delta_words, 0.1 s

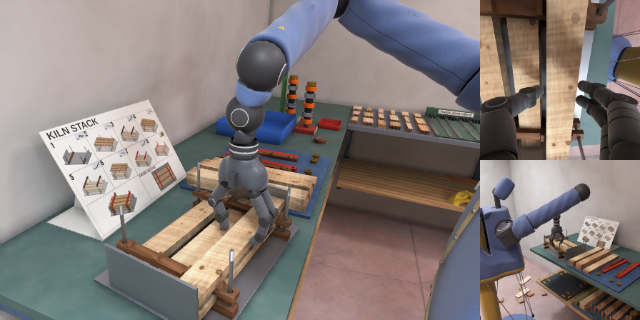R 21 424 611, 1 100 -2, 87 -2 -49, 62, tips 0 -42 176, 15 42 178, -15 42 178. Base. Camera 1372, 2 39 92, 100 -5 0

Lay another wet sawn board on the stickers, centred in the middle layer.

R up 15 away 16 cw 3t500500500i500500500m500499500 B500500500
